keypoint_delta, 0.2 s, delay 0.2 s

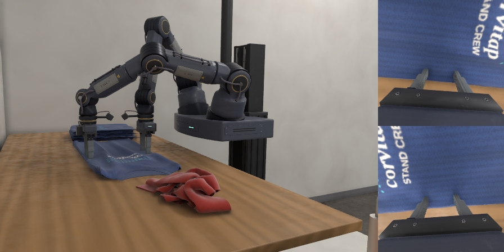R -183 268 1372, 0 100 0, -44 0 90, 64. L -393 269 1270, 0 100 0, 44 0 -90, 64. Base. Camera 1086, 0 12 99, 100 -1 0

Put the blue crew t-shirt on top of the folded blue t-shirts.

R500504500 L500506500500499499500500499 B500500500
